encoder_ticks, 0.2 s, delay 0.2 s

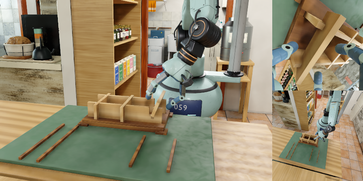R joints -9 20 124 -48 48 137, 392 -77 101, 1 -55 -84, -1 -84 55, 74, tips 0 -48 147, 37 23 146, -37 23 146. Torso joints 314. Base. Camera 1211 52 358, -93 -23 -27, -24 97 0
1949,2278,3456,1501,2595,3608,74,0,-48,147,37,23,146,-37,23,146,314,0,0,2048

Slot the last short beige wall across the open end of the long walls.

1981,2259,3454,1563,2557,3526,81,0,-49,147,42,25,147,-41,24,147,314,0,0,2048
